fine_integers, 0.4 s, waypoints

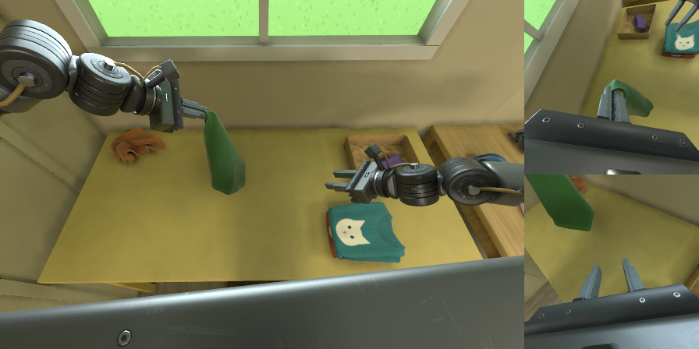R 431 -246 1053, 52 54 -67, 72 -69 0, 38. L 546 95 1232, 39 -63 -68, -88 -5 -47, 3. Base. Head -6 57. Camera 119 -7 1604, 54 -5 -84, -10 -100 0
43130,-24645,105331,-23967,-10262,-10743,3813,54574,9469,123247,18228,-20736,11968,285,0,0,0,-998,10012

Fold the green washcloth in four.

43395,-23815,104660,-23423,-10450,-11033,3813,54080,9177,123400,15029,-23975,12491,178,-1,0,-2,-976,9996
